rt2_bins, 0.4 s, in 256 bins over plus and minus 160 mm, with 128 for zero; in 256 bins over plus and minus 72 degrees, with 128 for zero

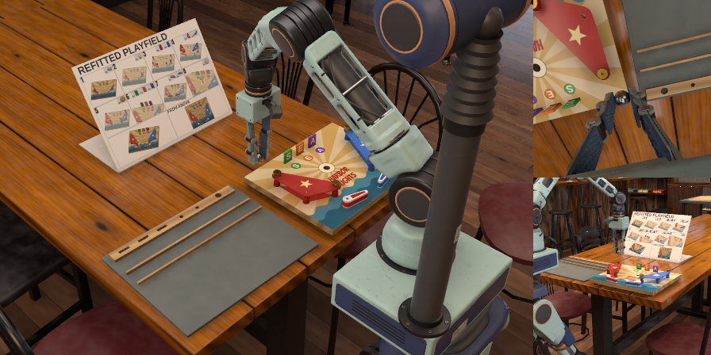R 561 -111 123, 0 0 -100, 0 100 0, 25. Base. Camera -446 907 1154, 55 -57 -61, -72 -69 0

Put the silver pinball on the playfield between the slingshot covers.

0 89 50 126 128 128 128 219 128 128 128
